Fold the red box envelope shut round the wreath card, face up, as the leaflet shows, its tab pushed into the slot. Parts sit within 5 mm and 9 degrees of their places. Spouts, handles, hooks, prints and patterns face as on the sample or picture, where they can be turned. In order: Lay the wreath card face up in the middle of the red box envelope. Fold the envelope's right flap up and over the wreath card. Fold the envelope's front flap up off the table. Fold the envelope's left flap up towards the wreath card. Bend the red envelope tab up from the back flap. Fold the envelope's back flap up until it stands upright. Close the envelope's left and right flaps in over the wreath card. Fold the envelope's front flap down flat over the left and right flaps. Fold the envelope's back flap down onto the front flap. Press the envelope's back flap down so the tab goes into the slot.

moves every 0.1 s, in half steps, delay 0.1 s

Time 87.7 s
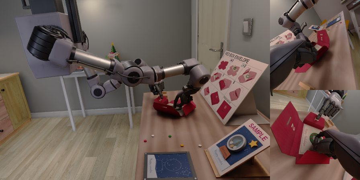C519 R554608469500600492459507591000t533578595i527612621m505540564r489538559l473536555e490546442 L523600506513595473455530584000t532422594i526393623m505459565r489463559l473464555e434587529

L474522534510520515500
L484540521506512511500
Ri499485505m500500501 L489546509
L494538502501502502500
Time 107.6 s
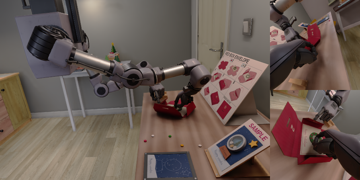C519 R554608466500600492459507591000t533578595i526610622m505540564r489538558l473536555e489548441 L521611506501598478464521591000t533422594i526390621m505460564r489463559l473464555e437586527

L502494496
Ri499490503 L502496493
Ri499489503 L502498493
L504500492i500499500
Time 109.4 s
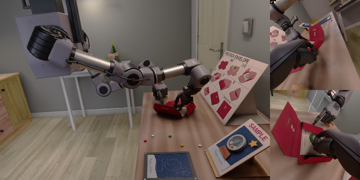C519 R554608466500600492459507591000t533578595i526610622m505540564r489538558l473536555e489548441 L526609503501598478464521591000t533422594i527389621m505460564r489463559l473464555e442585523

hold
hold
hold
L493498503
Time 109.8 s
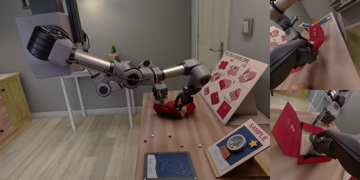C519 R554608466500600492459507591000t533578595i526610621m505540564r489538558l473536555e489548441 L526609503501598478464521591000t533422594i527389621m505460564r489463559l473464555e442585523

L488494507
L479496515i500501500
L470498520
L468498521
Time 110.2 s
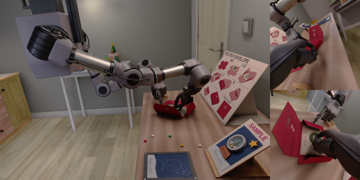C519 R554608466500600492459507591000t533578595i526610621m505540564r489538558l473536555e489548441 L522608506501598478464521591000t533422594i527389621m505460564r489463559l473464555e439586526

L475496520
L490494532502502499500
L507494546505504496500
L534494558509504492500
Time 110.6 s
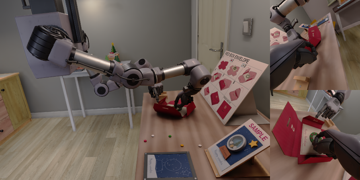C519 R554608466500600492459507591000t533578595i526610621m505540564r489538558l473536555e489548441 L520607511502598479465520591000t533422594i526390621m505460564r489463559l473464555e437587530

L556496563511506491500
Ri499490502 L570496564512506493500
L571498559512504493500
L577500543511502494500
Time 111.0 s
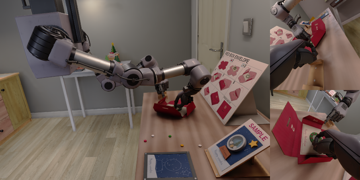C519 R554608466500600492459507591000t533578595i526610621m505540564r489538558l473536555e489548441 L533606524507599487470515594000t533422594i526390621m505460564r489463559l473464555e447582540

Ri499489503 L579504524509498498500
L583506507506494501500
L586506498504492502500
L586506495505492503500
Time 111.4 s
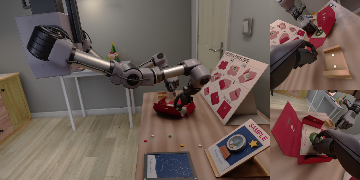C519 R554608466500600492459507591000t533578595i526610620m505540564r489538558l473536555e489548441 L554606529508599492467510594000t533422594i526390621m505460564r489463559l473464555e467569540

Ri499489504 L582508493505492503500
L560514495
L533522496503496500500
Ri499489504 L512526498
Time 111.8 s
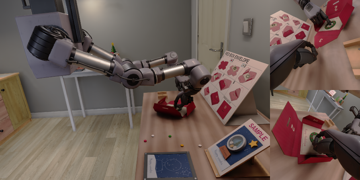C519 R554608466500600492458508591000t533578595i527611620m505540564r489538558l473536555e489548441 L567608529506600494464508593000t533422594i526390621m505460564r489463559l473464555e479557537

Ri499489504 L500522497
Ri499489505
L494506499
Ri499489504
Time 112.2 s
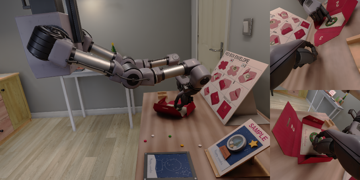C519 R554608466500600492459507591000t533578595i526611622m505540564r489538558l473536555e489548441 L569611528506600495463507593000t533422594i526390621m505460564r489463559l473464555e482553537

Ri499491503
Ri499490503
L492504499
Ri499491503 L486504496
L485506491
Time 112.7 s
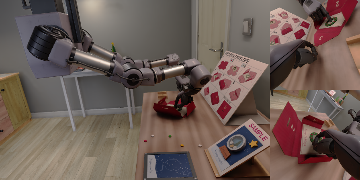C519 R554608466500600492459507591000t533578595i526611622m505540564r489538558l473536555e489548441 L568611528506600495463507593000t533422594i526390621m505460564r489463559l473464555e482554537

L485506491
L485504491i500501501
Ri499491503 L484506490
L485506491i500499500
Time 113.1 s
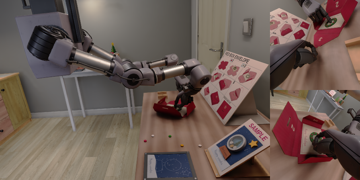C519 R554608466500600492458507591000t533578595i527611622m505540564r489538558l473536555e489548441 L567611527507600495462507592000t533422594i526392622m505460564r489463559l473464555e479557536

Ri499491502 Li500497499
L488506492
Ri499490502 L489504493
Ri499488503 L488502492
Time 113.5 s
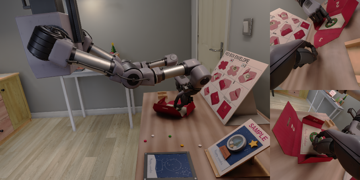C519 R554608466500600492458507590000t533578595i527611621m505540564r489538558l473536555e489548441 L567611526507600495462507592000t533422594i526393623m505460564r489463559l473464555e478558535

L488500492i501495498
L487500490
Ri499487504 L484500487i501494498
L483502485i501492497
